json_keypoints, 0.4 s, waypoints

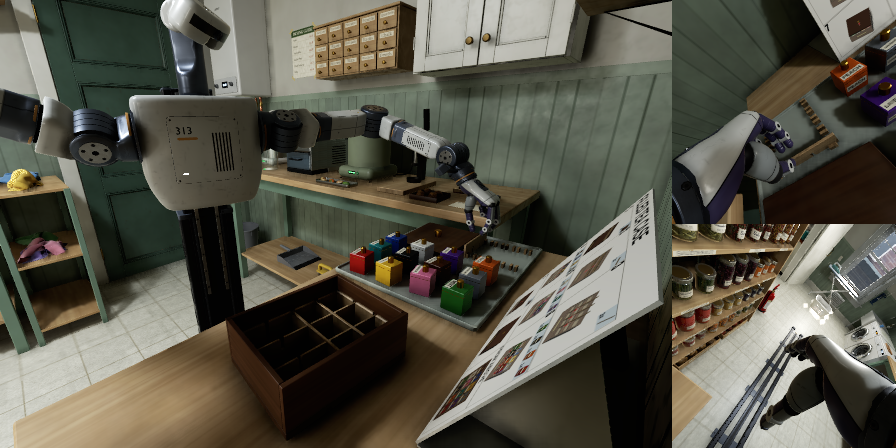R 444 -392 355, 0 0 -100, 42 -91 0, 96, tips 15 -12 123, 21 106 124, 4 106 125, -13 107 122, -28 104 102. L 452 642 72, 0 0 -100, -96 -26 0, 15, tips 15 -32 125, 24 -62 126, 6 -62 126, -10 -40 66, -21 -39 59. Base. Camera 970 -127 376, -82 48 -32, 51 86 -1
{"right": {"points": [444.5, -392.4, 474.7, 420.0, -339.6, 354.8, 468.7, -444.9, 354.7], "thumb": [14.9, -12.0, 123.1], "index": [21.1, 105.7, 124.2], "middle": [4.0, 106.3, 125.3], "ring": [-12.5, 106.7, 121.6], "little": [-28.1, 104.4, 102.2]}, "left": {"points": [452.4, 642.7, 191.9, 435.5, 637.8, 71.9, 469.3, 647.0, 71.9], "thumb": [15.2, -31.7, 124.7], "index": [24.1, -61.8, 125.6], "middle": [6.1, -61.9, 125.6], "ring": [-9.8, -39.9, 65.8], "little": [-21.4, -38.7, 59.2]}, "base": [0.0, 0.0, 0.000]}

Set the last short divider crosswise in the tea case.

{"left": {"points": [452.3, 642.5, 170.2, 439.0, 638.6, 50.2, 465.7, 645.9, 50.2], "thumb": [15.2, -37.7, 124.7], "index": [24.1, -55.8, 125.6], "middle": [6.1, -55.9, 125.7], "ring": [-9.9, -40.4, 66.3], "little": [-21.2, -38.8, 59.2]}, "base": [0.0, -0.1, 0.000]}
